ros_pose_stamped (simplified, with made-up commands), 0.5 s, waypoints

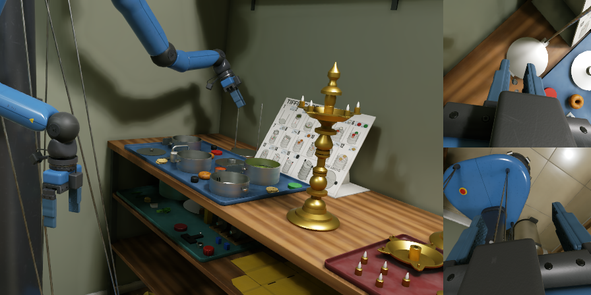R 190 -216 851, 0 0 -100, 0 -100 0, 94. L 439 726 1047, 56 -2 -83, -5 -100 -1, 22. Base. Camera 785 -1124 1308, -21 95 -24, 97 24 8
right_pose: {position: {x: 0.1903, y: -0.2162, z: 0.8505}, orientation: {x: 1.000, y: 0.000, z: -0.001, w: 0.002}}
right_gripper: {position: 0.0940}
left_pose: {position: {x: 0.4386, y: 0.7263, z: 1.0468}, orientation: {x: 0.956, y: -0.023, z: 0.292, w: 0.004}}
left_gripper: {position: 0.0225}
base: {forward: 0.0000, left: 0.0000, turn_left: 0.000}

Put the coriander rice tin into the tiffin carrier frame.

right_pose: {position: {x: 0.1900, y: -0.2166, z: 0.8508}, orientation: {x: 1.000, y: 0.000, z: 0.000, w: 0.000}}
left_pose: {position: {x: 0.4010, y: 0.7235, z: 1.0674}, orientation: {x: 0.960, y: 0.008, z: 0.278, w: 0.005}}
base: {forward: 0.0003, left: -0.0003, turn_left: 0.001}
